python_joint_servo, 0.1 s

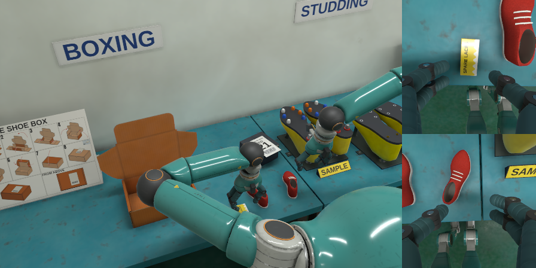R joints 141 62 -110 127 -86 63 0, 437 -109 139, 25 0 -97, -1 -100 0, 55, tips 0 -37 145, 12 35 147, -12 36 147. L joints 100 65 -74 127 -97 84 -7, 419 139 71, 12 0 -99, -4 -100 0, 52, tips 0 35 146, 12 -34 147, -12 -34 146. Torso joints 414. Base. Camera -301 485 949, 77 -22 -59, -32 -95 -6
right.servo_j([2.464, 1.083, -1.914, 2.212, -1.501, 1.093, 0.004])
right.gripper.move(0.055)
right.move_thumb(0.000, -0.037, 0.145)
right.move_index(0.012, 0.035, 0.147)
right.move_middle(-0.012, 0.036, 0.147)
left.servo_j([1.748, 1.134, -1.290, 2.221, -1.699, 1.468, -0.119])
left.gripper.move(0.052)
left.move_thumb(0.000, 0.035, 0.146)
left.move_index(0.012, -0.034, 0.147)
left.move_middle(-0.012, -0.034, 0.146)
torso.move(0.414)
base.move(0.000, 0.000, 0.000)

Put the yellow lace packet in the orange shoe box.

right.servo_j([2.464, 1.082, -1.913, 2.212, -1.501, 1.093, 0.005])
right.move_thumb(0.000, -0.036, 0.145)
left.servo_j([1.735, 1.130, -1.296, 2.216, -1.715, 1.459, -0.127])
left.gripper.move(0.053)
left.move_thumb(0.000, 0.036, 0.146)
left.move_middle(-0.012, -0.035, 0.146)
